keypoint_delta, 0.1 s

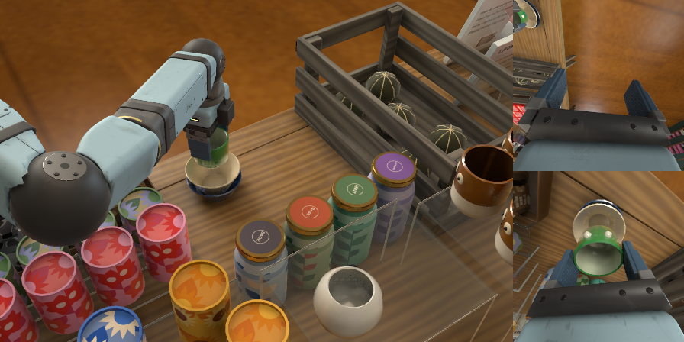R -99 706 768, 0 100 0, 35 0 94, 70. L -292 343 1071, 0 100 0, -52 0 85, 94. Camera 842, -1 72 69, 100 2 0

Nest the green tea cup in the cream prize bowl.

R499503501504501509497501491 L500500500
